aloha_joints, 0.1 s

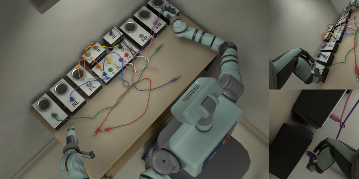R joints 37 62 -27 81 -9 -44 25, 672 -535 89, 47 -85 -24, 88 46 10, 10, tips 14 24 90, 15 55 91, 5 37 60. L joints 107 122 -96 119 130 -38 -12, 474 388 232, 23 -12 -97, -85 46 -26, 12, tips 14 -22 90, 14 -57 91, 6 -36 62. Torso joints 160. Base. Camera 132 350 1421, 23 -24 -94, -73 -68 0
[1.864, 2.135, -1.676, 2.084, 2.276, -0.661, -0.205, 0.15, 0.014, -0.022, 0.090, 0.014, -0.057, 0.091, 0.006, -0.036, 0.062, 0.649, 1.080, -0.466, 1.411, -0.151, -0.774, 0.430, 0.12, 0.014, 0.024, 0.090, 0.015, 0.055, 0.091, 0.005, 0.037, 0.060, 0.160, 0.000, 0.000, 0.000]

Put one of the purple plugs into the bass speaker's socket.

[1.863, 2.135, -1.676, 2.084, 2.276, -0.661, -0.205, 0.15, 0.014, -0.022, 0.090, 0.014, -0.057, 0.091, 0.006, -0.036, 0.062, 0.650, 1.090, -0.465, 1.421, -0.134, -0.779, 0.423, 0.11, 0.014, 0.024, 0.090, 0.015, 0.056, 0.092, 0.005, 0.037, 0.062, 0.160, 0.000, 0.000, 0.000]
